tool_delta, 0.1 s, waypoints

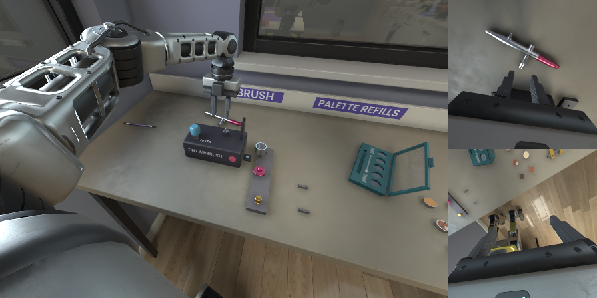R 393 93 24, 0 100 0, 85 0 -52, 110. L -13 350 534, -6 99 -10, 95 2 -31, 34. Base. Head 31 45. Camera 408, 0 70 71, 100 0 0

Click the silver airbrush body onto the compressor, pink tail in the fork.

R501500500 L513503513501499531500 B500500500 E499500
